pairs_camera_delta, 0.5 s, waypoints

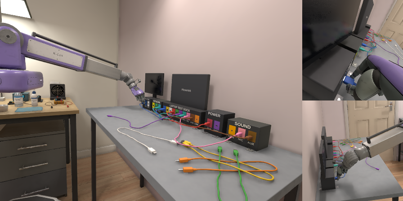R -61 14 1241, 25 91 33, 54 14 -83, 0, tips 14 37 121, 15 64 123, 7 33 70, -8 28 64, -17 31 56. Base. Camera 248, 5 -99 -14

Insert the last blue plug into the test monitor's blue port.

position x=+8 y=-1 z=+7 rotation rx=+0.4 ry=+2.6 rz=+0.0 thumb thumb_x=+7 thumb_y=+27 thumb_z=-13 index index_x=+6 index_y=-33 index_z=-13 middle middle_x=+0 middle_y=-1 middle_z=+0 ring ring_x=+0 ring_y=+0 ring_z=-1 little little_x=+1 little_y=+0 little_z=+0 | base forward=+0 left=+0 turn_left=+0.0
